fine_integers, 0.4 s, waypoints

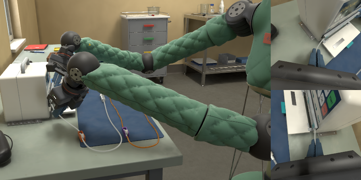R 894 -482 42, 52 36 -77, 85 -27 45, 2. L 962 -204 40, 25 -58 -78, -92 -40 0, 2. Camera 1168 621 387, -48 -81 -32, -86 51 -1
89442,-48189,4166,22301,18549,10291,230,96159,-20382,4026,22269,-14574,7853,233

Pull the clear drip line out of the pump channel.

88410,-47983,3812,22292,18549,10286,0,94670,-20008,3951,22263,-14569,7868,0
